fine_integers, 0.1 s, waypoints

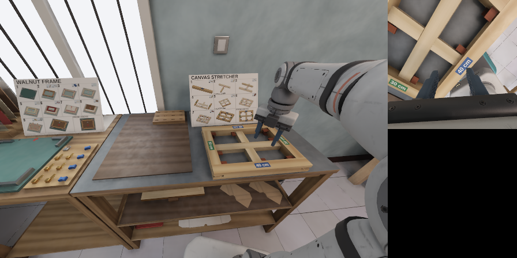R 419 -31 142, -1 1 -100, -54 -84 0, 52. Base. Camera 9 166 461, 79 15 -60, 18 -98 0
41928,-3066,14221,-30098,8791,129,5153,0,0,0

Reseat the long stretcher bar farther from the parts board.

45373,-1979,19842,-31363,-1100,174,5152,-56,8,-8
